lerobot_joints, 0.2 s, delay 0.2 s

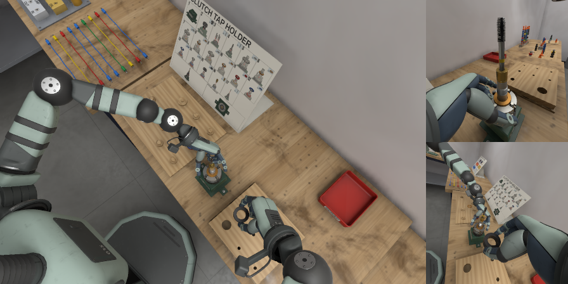R joints 170 66 38 107 54 -50 -55, 403 -253 270, -25 37 -90, 83 56 0, 17, tips 12 19 104, 12 59 105, 5 38 53, -8 37 47. L joints 112 19 54 93 0 -20 -22, 473 -102 96, -48 -53 -70, -74 67 -1, 48, tips 13 3 104, 13 -80 105, 5 -36 62, -9 -34 55. Torso joints 640. Base. Camera 325 -253 847, 28 26 -93, 63 -77 -3
{"right_j1.pos": 169.8, "right_j2.pos": 65.7, "right_j3.pos": 38.3, "right_j4.pos": 107.5, "right_j5.pos": 54.4, "right_j6.pos": -49.9, "right_j7.pos": -55.1, "right_grip.pos": 21, "right_thumb_x.pos": 12.3, "right_thumb_y.pos": 19.0, "right_thumb_z.pos": 104.5, "right_index_x.pos": 12.0, "right_index_y.pos": 59.2, "right_index_z.pos": 105.1, "right_middle_x.pos": 5.2, "right_middle_y.pos": 37.9, "right_middle_z.pos": 52.8, "right_ring_x.pos": -8.3, "right_ring_y.pos": 36.6, "right_ring_z.pos": 46.5, "left_j1.pos": 111.8, "left_j2.pos": 18.7, "left_j3.pos": 53.5, "left_j4.pos": 93.5, "left_j5.pos": -0.2, "left_j6.pos": -20.3, "left_j7.pos": -21.7, "left_grip.pos": 60, "left_thumb_x.pos": 13.1, "left_thumb_y.pos": 2.5, "left_thumb_z.pos": 104.3, "left_index_x.pos": 12.9, "left_index_y.pos": -80.4, "left_index_z.pos": 105.4, "left_middle_x.pos": 5.5, "left_middle_y.pos": -36.4, "left_middle_z.pos": 61.9, "left_ring_x.pos": -8.6, "left_ring_y.pos": -34.1, "left_ring_z.pos": 55.0, "t1.pos": 639.9, "forward.pos": 0.0, "left.pos": 0.0, "turn_left.pos": 0.0}

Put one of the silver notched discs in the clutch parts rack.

{"right_j1.pos": 169.7, "right_j2.pos": 65.6, "right_j3.pos": 38.3, "right_j4.pos": 107.5, "right_j5.pos": 54.3, "right_j6.pos": -49.9, "right_j7.pos": -55.1, "right_grip.pos": 2, "right_thumb_x.pos": 14.1, "right_thumb_y.pos": 39.9, "right_thumb_z.pos": 98.5, "right_index_x.pos": 15.0, "right_index_y.pos": 40.2, "right_index_z.pos": 99.3, "right_middle_x.pos": 5.2, "right_middle_y.pos": 38.0, "right_middle_z.pos": 52.7, "right_ring_x.pos": -8.3, "right_ring_y.pos": 36.6, "right_ring_z.pos": 46.5, "left_j1.pos": 111.7, "left_j2.pos": 18.7, "left_j3.pos": 53.5, "left_j4.pos": 93.3, "left_j5.pos": -0.3, "left_j6.pos": -20.4, "left_j7.pos": -21.7, "left_grip.pos": 39, "left_thumb_x.pos": 13.1, "left_thumb_y.pos": -10.7, "left_thumb_z.pos": 104.4, "left_index_x.pos": 12.9, "left_index_y.pos": -68.2, "left_index_z.pos": 105.5, "left_middle_x.pos": 5.5, "left_middle_y.pos": -36.4, "left_middle_z.pos": 62.0, "left_ring_x.pos": -8.6, "left_ring_y.pos": -34.1, "left_ring_z.pos": 55.1, "t1.pos": 639.9, "forward.pos": -0.1, "left.pos": 0.2, "turn_left.pos": 0.0}
